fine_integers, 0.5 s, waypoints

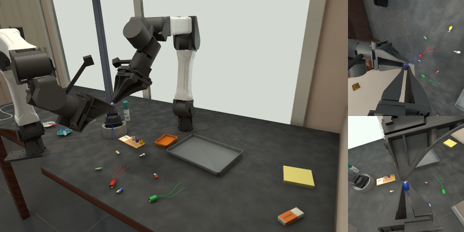R 282 8 219, -29 74 -61, 90 42 9, 13. L 270 26 237, 33 -57 -75, -22 72 -65, 9. Camera 947 42 444, -90 21 -38, 25 97 -5
28227,761,21938,-12002,-19893,-7003,1299,27036,2601,23697,-4785,26872,-9721,862

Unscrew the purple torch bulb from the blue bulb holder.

28067,877,21938,-11945,-19918,-6977,299,26568,3165,23123,-10329,26446,-10500,2660
